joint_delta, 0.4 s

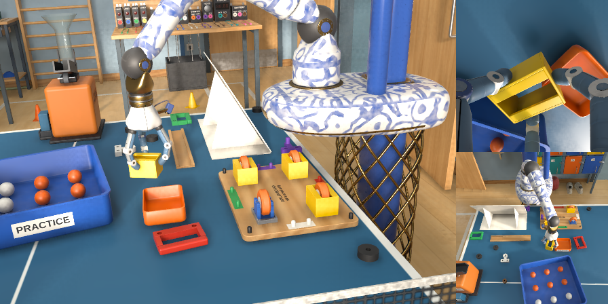R joints -8 54 18 84 -22 45 -67, 570 178 105, 0 -1 -100, -20 98 -1, 55, tips 0 -35 146, 29 17 146, -33 20 146. Torso joints 591. Base. Camera 513 1323 566, -12 -92 -37, -99 15 -5

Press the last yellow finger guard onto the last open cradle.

R406436458599549451730485t499521493i481488493m527481488 B500500500
